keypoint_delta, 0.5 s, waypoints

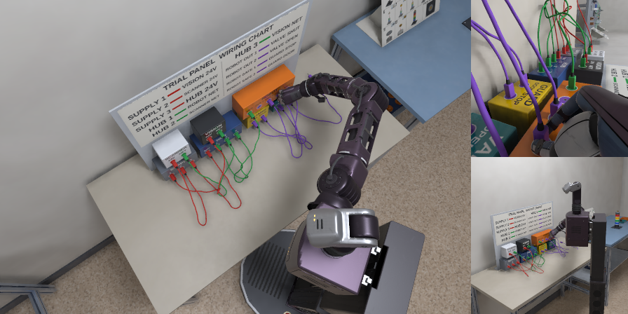R 178 1169 759, -43 69 58, -76 7 -65, 2, tips 16 29 104, 13 50 106, 5 38 52, -9 36 47, -18 35 43. Base. Camera 1322, -1 92 38, 100 1 0

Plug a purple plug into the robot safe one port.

R503495494512498512487500490t498488500i500511500m500498506r500499504l500499504 B500500500
